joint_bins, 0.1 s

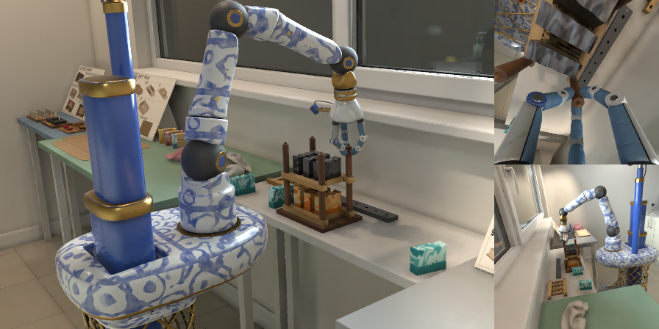R joints -24 15 -38 107 17 57 -19, 492 -44 207, 12 6 -99, 99 -5 11, 11, tips 0 -12 145, 12 7 146, -13 7 146. Torso joints 457. Base. Camera -615 -1195 627, 53 80 -27, 82 -57 -5

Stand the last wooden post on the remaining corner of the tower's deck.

128 129 128 128 129 127 127 19 128 124 132 132 131 134 124 130 134 128 128 128 128
